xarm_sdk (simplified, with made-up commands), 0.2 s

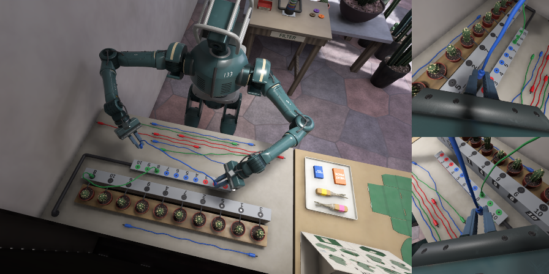R 478 -283 986, 35 54 -76, 86 -51 3, 13. L 583 117 989, 31 -62 -72, -90 -43 -2, 13. Base. Camera 890 75 1919, -49 -5 -87, -21 98 6
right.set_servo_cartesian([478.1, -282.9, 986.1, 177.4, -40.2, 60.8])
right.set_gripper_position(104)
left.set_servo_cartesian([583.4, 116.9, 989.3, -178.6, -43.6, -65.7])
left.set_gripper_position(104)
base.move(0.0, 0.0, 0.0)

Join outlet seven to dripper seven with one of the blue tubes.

right.set_servo_cartesian([481.5, -240.9, 972.4, 178.1, -43.0, 51.6])
right.set_gripper_position(0)
left.set_servo_cartesian([605.5, 75.0, 975.2, -179.2, -46.6, -58.1])
left.set_gripper_position(0)
base.move(0.0, -0.1, 0.0)
